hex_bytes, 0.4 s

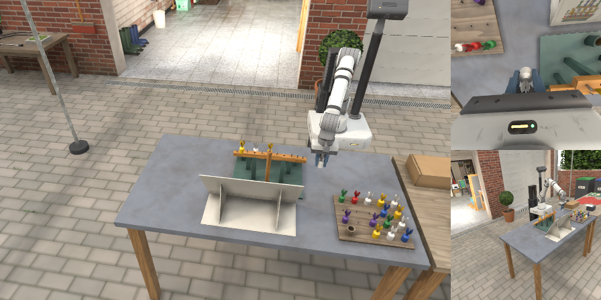R 428 939 1078, 1 100 0, -99 1 16, 25. Base. Camera 1126, -1 62 78, 100 1 0

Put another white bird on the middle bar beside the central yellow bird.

5A2BB6677800800800D75800800800
